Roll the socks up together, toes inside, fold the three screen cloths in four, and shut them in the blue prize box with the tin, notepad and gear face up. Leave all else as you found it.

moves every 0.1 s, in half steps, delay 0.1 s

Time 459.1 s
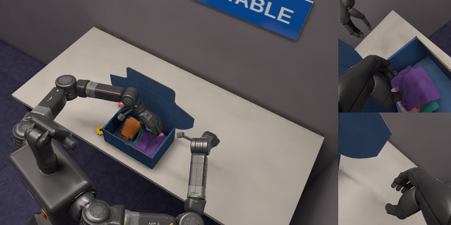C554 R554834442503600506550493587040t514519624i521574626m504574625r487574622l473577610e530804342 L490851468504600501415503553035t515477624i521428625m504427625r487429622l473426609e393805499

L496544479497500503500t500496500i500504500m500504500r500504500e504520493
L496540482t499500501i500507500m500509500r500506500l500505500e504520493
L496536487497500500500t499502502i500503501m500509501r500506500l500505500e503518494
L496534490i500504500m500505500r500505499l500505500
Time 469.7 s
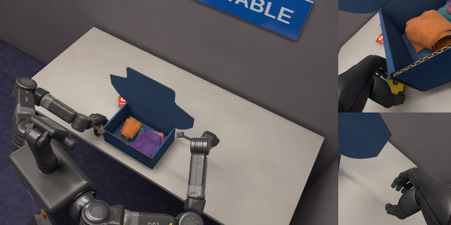C554 R554834442503600506550493587040t514519624i521574626m504574625r487574622l473577610e530804342 L426874488500600501457501410054t515486624i521417625m504418625r488418621l473416609e344807497

Lt500499500i500504500m500503500
Lt500496500m500502500r500503500l500503500
Lt501490498i500506499m500504499r500503500
Lt501484497i500507499
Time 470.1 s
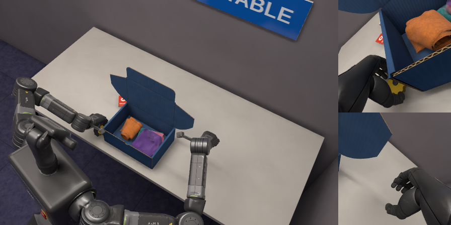C554 R554834442503600506550493587040t514519624i521574626m504574625r487574622l473577610e530804342 L426874488500600501457501410051t515484624i521419625m504419625r488422621l473420609e344807497

Lt501484497i500508499m500504499
Lt501484497i499510499m500506499r500502500l500502500
Lt501484498i499511499m500507499
Lr500502500
hold
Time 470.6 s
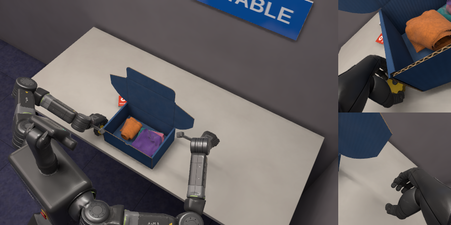C554 R554834442503600506549493587040t514519624i521574626m504574625r487574622l473577610e530804342 L426874488500600501457501410049t515483624i521418625m504419625r488424621l473422609e344807497

hold
hold
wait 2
L499480499
L497462500
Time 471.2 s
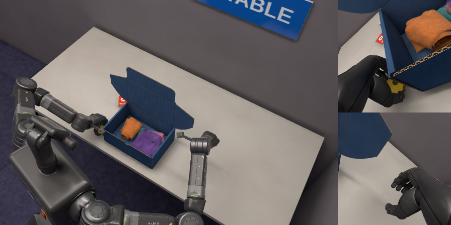C554 R554834442503600506550493587040t514519624i521574626m504574625r487574622l473577610e530804342 L426873488500600501457501410049t515483624i521418625m504419625r488425621l473422609e344807497

L499450501
L499450501
L501448501
L501446501
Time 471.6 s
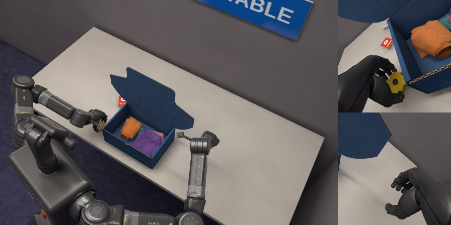C554 R554834442503600506549493587040t514519624i521574626m504574625r487574622l473577610e530804342 L426863489501600501457501410049t515483624i521418625m504419625r488425621l473422609e343803497

L504438501499502501500
L507430501499504501500e500468506
L511424500500506500500
L516424499500506500500
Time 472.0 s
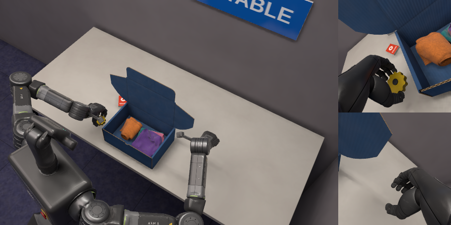C554 R554834442503600506550493587040t514519624i521574626m504574625r487574622l473577610e530804342 L427850489500600501455501411049t515483624i521418625m504419625r488425621l473422609e343797498

L520438497499506501500
L524454496499506501500
L531474491500506500500
L538486487500504500500
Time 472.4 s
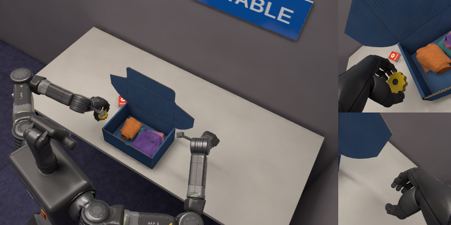C554 R554834442503600506549493587040t514519624i521574626m504574625r487574622l473577610e530804342 L432840489500600500451500413049t515483624i521418625m504419625r488425621l473422609e348795500

L549492479500504500500
L559494472
L568494466500502500500e591506514
L575496462497502500500e599500508
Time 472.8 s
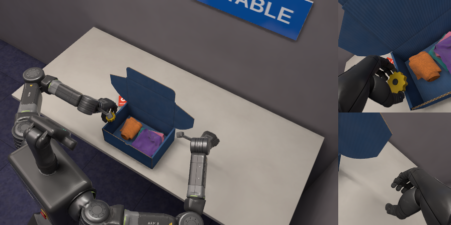C554 R554834442503600506550493587040t514519624i521574626m504574625r487574622l473577610e530804342 L444839484500600500449500414049t515483624i521418625m504419625r488425621l473422609e364797503

L579496460497504500500
L578496459500504500500
L574496460
L569498462500502500500
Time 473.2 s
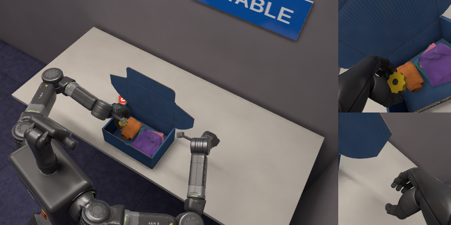C554 R554834442503600506550493587040t514519624i521574626m504574625r487574622l473577610e530804342 L460839476499600499447498415049t515483624i521418625m504419625r488425621l473422609e384798502

L565502466
L559508469e566506482
L555518470e564504479
L557524469499500499500
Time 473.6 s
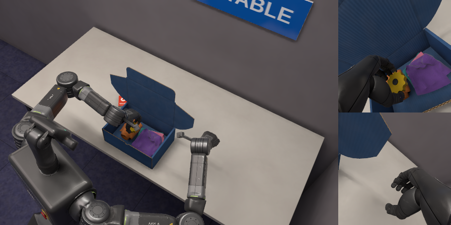C554 R554834442503600506550493587040t514519624i521574626m504574625r487574622l473577610e530804342 L473841469499600498447498415049t515483624i521418625m504419625r488425621l473422609e399799498

L554532469t500484497m501506499
L552536470
L551544469499500501500
L547542473
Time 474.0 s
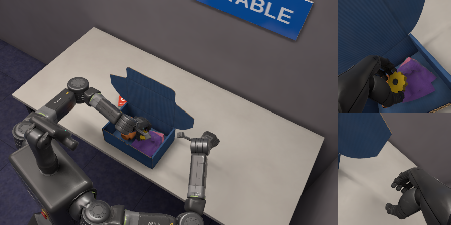C554 R554834442503600506550493587040t514519624i521574626m504574625r487574622l473577610e530804342 L485849463498600497447497415049t515483624i521418625m504419625r488425621l473422609e411803492

L528526483
L508508494
hold
hold
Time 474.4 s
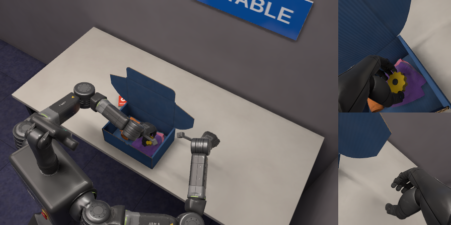C554 R554834442503600506550493587040t514519624i521574626m504574625r487574622l473577610e530804342 L489853461498600497447496415049t515483624i521418625m504419625r488425621l473422609e414805490

hold
hold
L500518497
L504540496
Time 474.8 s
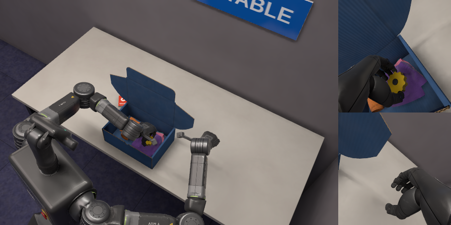C554 R554834442503600506549493587040t514519624i521574626m504574625r487574622l473577610e530804342 L489854461498600497447497415049t515483624i521418625m504419625r488425621l473422609e414806490

L504550496e503522492
L504542496500500497500e501516493
L501536496
L500528497501500499500
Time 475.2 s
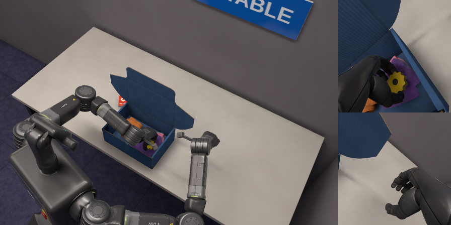C554 R554834442503600506550493587040t514519624i521574626m504574625r487574622l473577610e530804342 L491863460498600497447497415049t515483624i521418625m504419625r488425621l473422609e414810488

L499522499
L499516499t502483497m500507499r500501500l500501500
L499514499
L500512500
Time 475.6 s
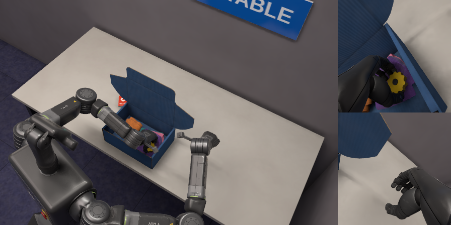C554 R554834442503600506550493587040t514519624i521574626m504574625r487574622l473577610e530804342 L491868459498600498447497415049t515483624i521418625m504419625r488425621l473423609e415813487

L497508500
L497504500
hold
hold
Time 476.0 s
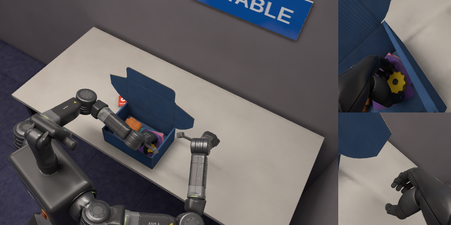C554 R554834442503600506549493587040t514519624i521574626m504574625r487574622l473577610e530804342 L491869459498600498447497415049t515483624i521418625m504419625r488426621l473423609e415813487

hold
Lt501484497
Lt500491499i500507500m500505500r500498500l500498500
L499498501t500503500i500501500m500499500r500492500l500492500
Lt500507500i500499500m500498500r500491500
Lt500506500
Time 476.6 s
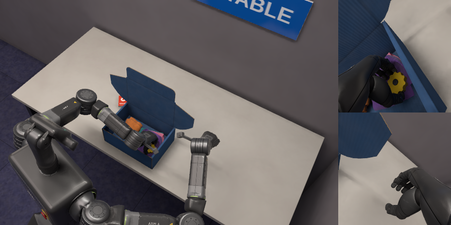C554 R554834442503600506549493587040t514519624i521574626m504574625r487574622l473577610e530804342 L491869460498600498447497415054t515487624i521418625m504418625r488419621l473417609e415813487

Lt500505500i500498500l500498500
Lt500501500i500499500
hold
Lt500503500i500496500m500495500r500496500l500496500
hold
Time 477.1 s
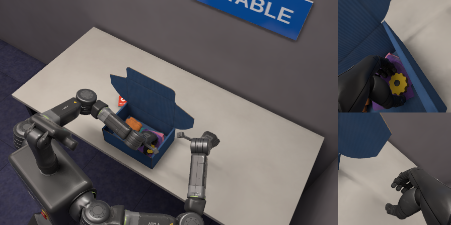C554 R554834442503600506550493587040t514519624i521574626m504574625r487574622l473577610e530804342 L491869460498600498447497415060t515491624i521416625m504416625r488416621l472413609e415813487

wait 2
Lt500501500r500499500
hold
L496494501
L497486503
L497476503
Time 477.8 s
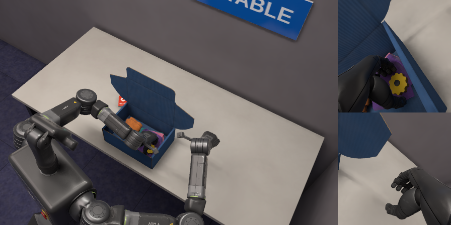C554 R554834442503600506550493587040t514519624i521574626m504574625r487574622l473577610e530804342 L491869460498600498447497415066t515494624i521413625m504413625r488412621l472411609e414813487

L497466503
L497456503
L497450503e503472508
L490448504500504500500i500499500l500499500e496468513
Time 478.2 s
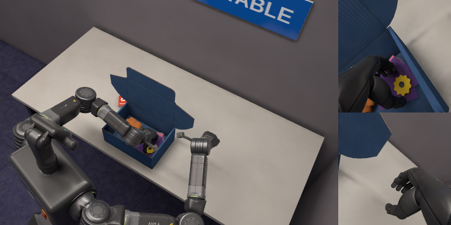C554 R554834442503600506549493587040t514519624i521574626m504574625r487574622l473577610e530804342 L491862460499600498447498415066t515494624i521413625m504412625r488412621l472411609e415809488

L484440507501512499500e484462521
L472432509501518499500t500501500i500499500m500499500r500499500l500499499e470464527
L460428514501520499500e458462531
L452432517501520499500t500502500i500499500m500498500r500498500l500497499
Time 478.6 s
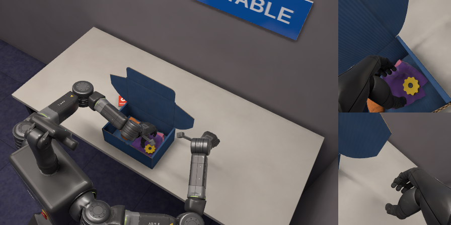C554 R554834442503600506550493587040t514519624i521574626m504574625r487574622l473577610e530804342 L487850462499600499440499420067t515494624i521412625m504412625r488412621l473412609e409802493

L449448517501520499500
L449466517501520499500i500499500
L448480518500524500500
L446490520500526500500
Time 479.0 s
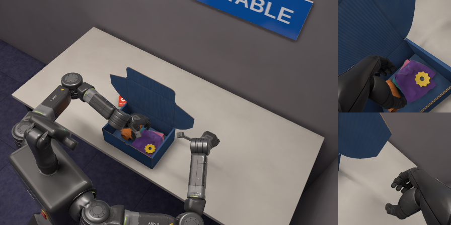C554 R554834442503600506549493587040t514519624i521574626m504574625r487574622l473577610e530804342 L477840465500600500429501430070t515496625i521411625m504411625r488410621l473408608e396797499

L446494520500526500500
L443496520500526500500
L441496520499526501500
L436496521499528501500
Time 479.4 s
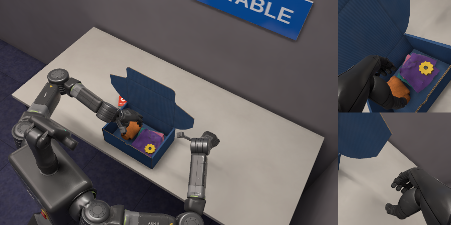C554 R554834442503600506549493587040t514519624i521574626m504574625r487574622l473577610e530804342 L466839469500600500417500445070t515496625i521411625m504410625r488410621l472408608e379797503

L435496523500528500500e398486503
L434498524500526500500
L431498524500526500500
L428498524500526500500
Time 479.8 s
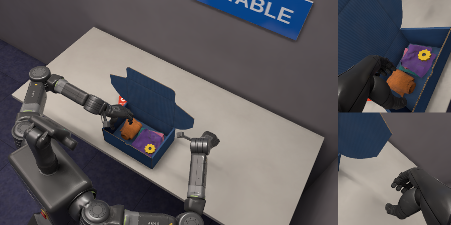C554 R554834442503600506549493587040t514519624i521574626m504574625r487574622l473577610e530804342 L453839474500600500407500462070t515496625i521411625m504410625r488410621l472408608e357794502

L426498526500526500500
L441498520499520499500
L470498510
hold
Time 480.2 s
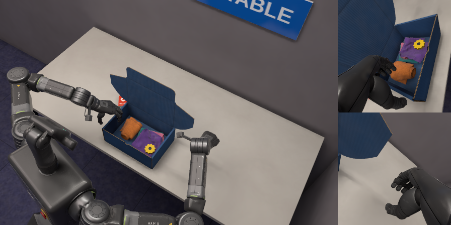C554 R554834442503600506549493587040t514519624i521574626m504574625r487574622l473577610e530804342 L440839479501600500403501477070t515496625i521411625m504410625r488410621l472408608e340792497

L501498499
hold
hold
R499496496
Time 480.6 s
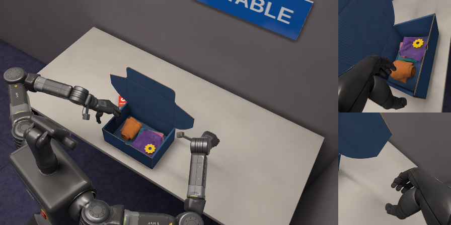C554 R554834442503600506550493587040t514519624i521574626m504574625r487574622l473577610e530804342 L440839479501600500403501477070t515496625i521411625m504410625r488410621l472408608e340792497

R500496494 B500502500
R501498493 B501503500
R501498493 L497498500500502500500 B501504500
R504498490 B501505500
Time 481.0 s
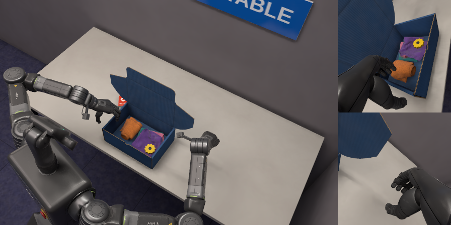C554 R554834442503600506549493587040t514519624i521574626m504574625r487574622l473577610e529804342 L439839480501600500403501478070t515496625i521411625m504410625r488410621l472408608e340792498

R507498487 B501506500
R506498486 B501507500
R508498483 B501508501
R510498482 L499498499 B502509501
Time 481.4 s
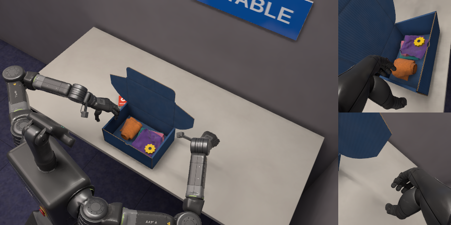C554 R554834442503600506549493587040t514519624i521574626m504574625r487574622l473577610e527804342 L437839482501600500402500478070t515496625i521411625m504410625r488410621l472408608e338792501

R511498480 B502511500
R511498480 B502512500
R511496477 B502512500
R513496476 B502512501
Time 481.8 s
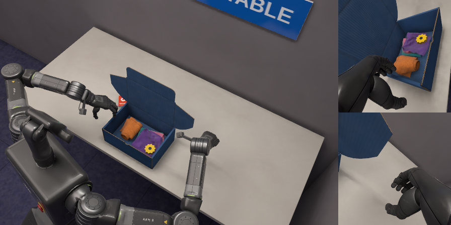C554 R554834442503600506549493587040t514519624i521574626m504574625r487574622l473577610e524804343 L435839487501600500402500478070t515496625i521411625m504410625r488410621l472408608e335792505

R516498473 B502513501
R517498472 B503514501
R517498472 B503515500
R516498473 B503515500
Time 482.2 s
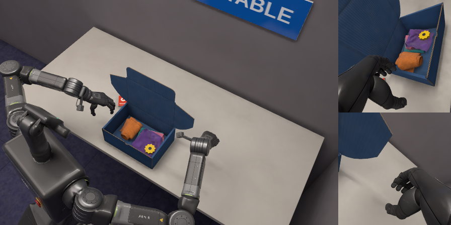C554 R554834442503600506549493587040t514519624i521574626m504574625r487574622l473577610e521804344 L431839492501600500403501478070t515496625i521411625m504410625r488410621l472408608e331792510

R516498470500502500500 B503515500
R517498469 B503516501
R520498469 B502517501
R518496470 B502517500
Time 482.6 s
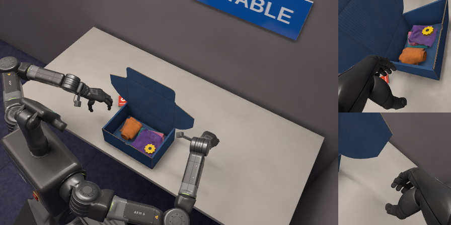C554 R554834443503600506550493586040t514519624i521574626m504574625r487574622l473577610e516803346 L427839498500600500403500478070t515496625i521411625m504410625r488410621l472408608e327792515

R517496469 B503517500
R520498466 B504517501
R520500469 B503517501
R520500469 B503516500
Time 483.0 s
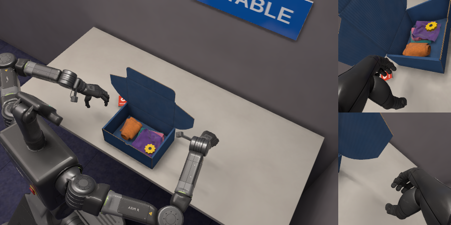C554 R553834443503600506550493587040t514519624i521574626m504574625r487574622l473577610e511802347 L422839504501600500403500477070t515496625i521411625m504410625r488410621l472408608e323792521

R518498467 B503516500
R518496467 B503516501
R516498470 B503516501
R516498470 B503516501
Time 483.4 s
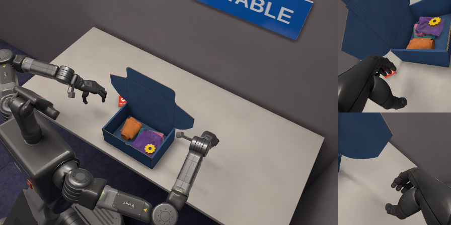C554 R553834443503600506549493587040t514519624i521574626m504574625r487574622l473577610e506802350 L418839510501600500403501477070t515496625i521411625m504410625r488410621l472408608e318792527

R518498470 B502515500
R516498473 B502515500
R516496473 B502514500
R514498475 B503513501
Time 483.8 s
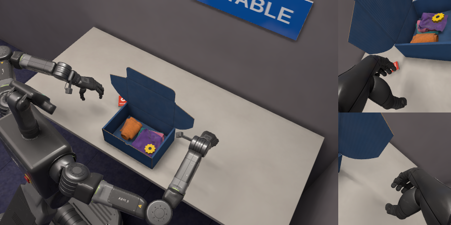C554 R553834442503600506549493587040t514519624i521574626m504574625r487574622l473577610e502801352 L414839515501600500403501477070t515496625i521411625m504410625r488410621l472408608e314792533

R514498477500502500500 B503512501
R513500479 B502512500
R513498479 B502511500
R510496479 B502510500
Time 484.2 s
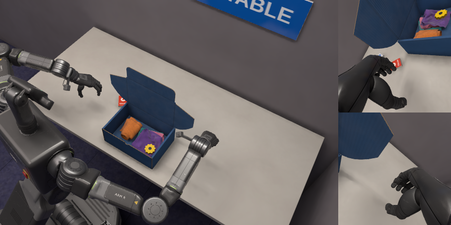C554 R553834443503600506550493586040t514519624i521574626m504574625r487574622l473577610e498801354 L411839520501600500403500477070t515496625i521411625m504410625r488410621l472408608e311792537

R510498482 B501509501
R508500486 B501508500
R507498487 B501507500
R507496487 B501506500
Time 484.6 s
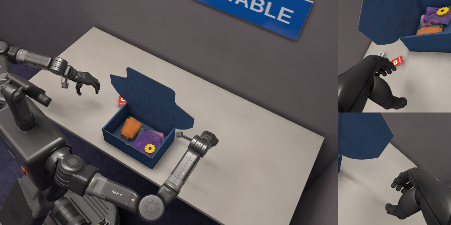C554 R553834442503600506550493586040t514519624i521574626m504574625r487574622l473577610e496800356 L409839523501600500403501477070t515496625i521411625m504410625r488410621l472408608e309792540

R504498490 B501505500
R503498492 B501504500
Re501494499 B501503500
R500498497
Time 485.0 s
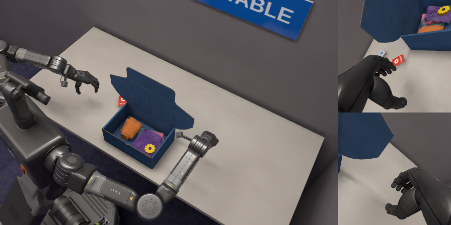C554 R553834443503600506550493586040t514519624i521574626m504574625r487574622l473577610e494800357 L408839524501600500403500477070t515496625i521411625m504410625r488410621l472408608e308792541

hold
hold
L511518517500504500500
L524536535500508500500i500499500
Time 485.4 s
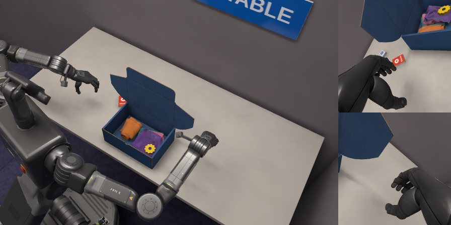C554 R553834442503600506550493586040t514519624i521574626m504574625r487574622l473577610e494800357 L409840525501600500402501478070t515496625i521411625m504410625r488410621l472408608e309793542

L531548542500508500500
L533544538501508499500
L534542534501508499500
L534538531501510499500t500501500m500499500r500499500l500499500
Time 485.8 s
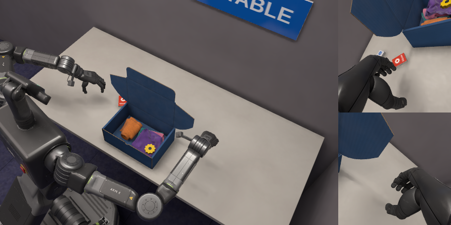C554 R553834443503600506550493586040t514519624i521574626m504574625r487574622l473577610e494800357 L416849533501600500401501484071t515496625i521410625m504410625r488410621l472408608e314797543

L534536528500510500500
L534532525500508500500
L537528520501506499500
L538526516501506499500
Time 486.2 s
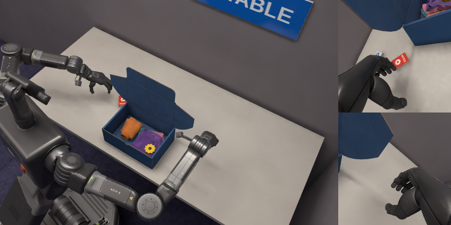C554 R553834442503600506550493586040t514519624i521574626m504574625r487574622l473577610e494800357 L424856539500600500401500490072t515496625i521410625m504410625r488409621l472407608e321800545

L544524510
L548522506500504500500
L554522500500504500500e557510506
L557520497501504499500
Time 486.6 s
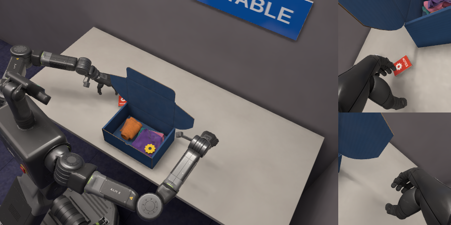C554 R553834442503600506550493586040t514519624i521574626m504574625r487574622l473577610e494800357 L434862540500600500400500493072t515496625i521410625m504410625r488409621l472407608e332803546

L561516493501504499500
L557514489500504497500
L534508491
L511500497
